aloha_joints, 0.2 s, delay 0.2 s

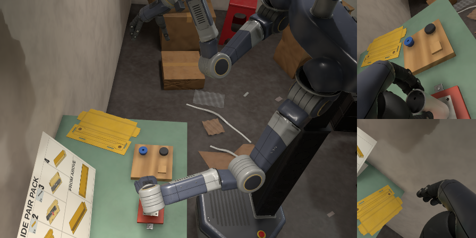R joints -34 75 27 91 -41 -116 -17, 542 -116 519, 0 0 -100, 100 0 0, 96, tips 15 -12 123, 21 106 124, 4 106 125, -13 107 122, -28 104 102. L joints 33 45 -27 43 55 -90 -99, 539 287 119, 0 0 -100, -14 99 0, 29, tips 21 -24 124, 24 -69 126, 5 -67 125, -10 -43 56, -22 -42 51. Torso joints 739. Base. Camera 546 842 1173, -9 -66 -75, -100 6 7
[0.580, 0.789, -0.468, 0.747, 0.966, -1.575, -1.729, 0.30, 0.021, -0.024, 0.124, 0.024, -0.069, 0.126, 0.005, -0.067, 0.125, -0.010, -0.043, 0.056, -0.022, -0.042, 0.051, -0.594, 1.306, 0.474, 1.595, -0.716, -2.016, -0.294, 1.00, 0.015, -0.012, 0.123, 0.021, 0.106, 0.124, 0.004, 0.106, 0.125, -0.013, 0.107, 0.122, -0.028, 0.104, 0.102, 0.739, 0.000, 0.000, 0.000]

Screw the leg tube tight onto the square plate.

[0.544, 0.859, -0.485, 0.628, 0.985, -1.625, -1.879, 0.15, 0.011, -0.042, 0.119, 0.023, -0.056, 0.123, 0.006, -0.060, 0.123, -0.010, -0.043, 0.056, -0.021, -0.042, 0.051, -0.595, 1.306, 0.473, 1.595, -0.717, -2.017, -0.293, 1.00, 0.015, -0.012, 0.123, 0.021, 0.106, 0.124, 0.004, 0.106, 0.125, -0.013, 0.107, 0.122, -0.028, 0.104, 0.102, 0.739, 0.000, 0.000, 0.000]
